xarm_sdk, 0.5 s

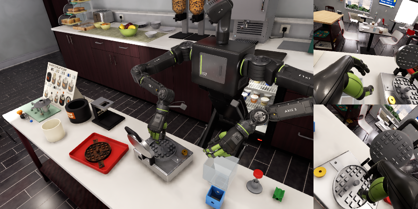R 495 -10 922, 0 1 -100, 97 26 1, 16, tips 15 25 124, 15 69 125, 7 43 74, -10 41 65, -22 40 58. L 450 236 1000, 26 -69 -68, -94 -35 0, 35, tips 15 -22 124, 24 -71 126, 6 -72 126, -10 -40 66, -22 -39 60. Base. Camera 991 568 1626, -54 -64 -54, -72 69 -8
right.set_servo_cartesian([494.6, -10.1, 921.6, 179.6, -0.3, 105.0])
right.set_gripper_position(142)
right.move_thumb(15.0, 25.1, 124.4)
right.move_index(15.3, 68.8, 125.1)
right.move_middle(6.6, 43.5, 74.2)
right.move_ring(-10.3, 41.2, 65.0)
right.move_little(-21.8, 39.6, 58.4)
left.set_servo_cartesian([449.9, 236.3, 999.9, 180.0, -47.5, -69.4])
left.set_gripper_position(306)
left.move_thumb(14.9, -21.9, 124.3)
left.move_index(23.9, -71.4, 125.9)
left.move_middle(6.5, -71.6, 125.7)
left.move_ring(-10.1, -39.9, 66.0)
left.move_little(-21.6, -38.8, 59.6)
base.move(0.0, 0.0, 0.0)

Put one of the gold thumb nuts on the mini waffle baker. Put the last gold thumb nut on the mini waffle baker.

right.set_servo_cartesian([488.2, -39.5, 947.0, 179.5, -0.3, 136.0])
right.set_gripper_position(140)
right.move_thumb(14.8, 24.8, 124.2)
right.move_index(15.3, 68.9, 125.4)
right.move_middle(6.6, 43.7, 74.6)
right.move_ring(-10.3, 40.2, 65.4)
right.move_little(-21.4, 38.6, 59.8)
left.set_servo_cartesian([449.9, 235.8, 1000.0, 180.0, -47.5, -69.4])
left.move_thumb(15.1, -22.0, 124.3)
left.move_index(23.8, -71.3, 125.9)
left.move_middle(6.5, -71.5, 125.7)
left.move_ring(-10.2, -39.8, 66.0)
left.move_little(-21.4, -38.8, 59.6)
base.move(0.0, -0.1, 0.0)
